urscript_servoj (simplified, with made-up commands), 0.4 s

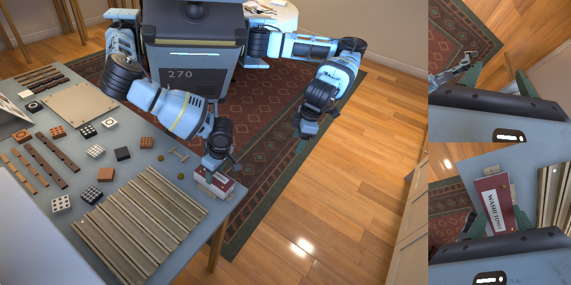R joints 125 -3 -118 81 -74 65 33, 471 56 59, -2 -1 -100, 71 -71 -1, 57. L joints 130 71 -105 120 93 -87 -56, 419 349 157, 1 0 -100, 97 -25 1, 73. Torso joints 424. Base. Camera 993 -70 767, -69 14 -71, 12 99 8
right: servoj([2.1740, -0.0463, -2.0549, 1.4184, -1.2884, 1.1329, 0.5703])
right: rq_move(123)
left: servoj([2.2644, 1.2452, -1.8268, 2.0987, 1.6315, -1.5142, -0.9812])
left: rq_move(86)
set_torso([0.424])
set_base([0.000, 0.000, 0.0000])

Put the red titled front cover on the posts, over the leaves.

right: servoj([2.1727, -0.0469, -2.0561, 1.4178, -1.2899, 1.1314, 0.5710])
right: rq_move(86)
left: servoj([2.2641, 1.2449, -1.8269, 2.0978, 1.6316, -1.5142, -0.9817])
